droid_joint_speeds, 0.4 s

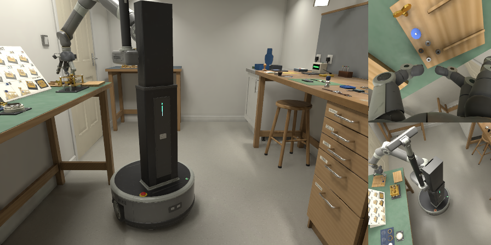R joints -35 46 2 89 -17 50 11, 560 367 941, 4 1 -100, 96 26 4, 24, tips 0 -25 157, 30 125 157, 0 22 160, -30 125 157. Torso joints 841. Base. Camera -1385 684 1130, 79 -54 -30, -57 -82 0

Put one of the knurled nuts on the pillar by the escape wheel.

[0.02, 0.06, 0.01, -0.02, 0.01, -0.04, -0.01, 0.87, 0.000, 0.005, 0.000, 0.000, 0.000, 0.000, 0.000, -0.004, -0.001, 0.000, 0.000, 0.000, 0.000, 0.000, 0.000, 0.000]
